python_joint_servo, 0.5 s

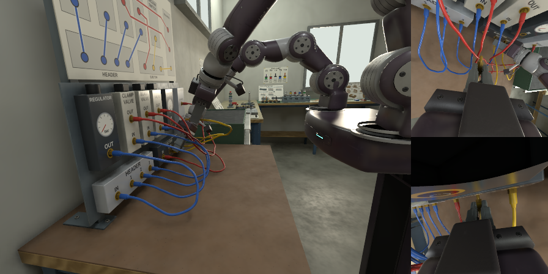R joints 1 42 40 56 56 27 -43, 633 -110 74, 42 37 -83, 1 -91 -41, 12. L joints -10 4 32 101 57 19 -35, 500 51 235, 46 -36 -82, 1 -91 41, 11. Torso joints 764. Base. Camera 334 647 330, 22 -94 -25, -98 -21 -4
right.servo_j([0.009, 0.730, 0.692, 0.973, 0.980, 0.471, -0.753])
right.gripper.move(0.012)
left.servo_j([-0.170, 0.066, 0.567, 1.763, 0.994, 0.332, -0.603])
left.gripper.move(0.011)
torso.move(0.764)
base.move(0.000, 0.000, 0.000)

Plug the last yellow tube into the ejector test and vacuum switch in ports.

right.servo_j([0.007, 0.793, 0.634, 0.937, 0.937, 0.485, -0.702])
right.gripper.move(0.000)
left.servo_j([-0.169, 0.076, 0.563, 1.756, 0.989, 0.335, -0.600])
left.gripper.move(0.000)
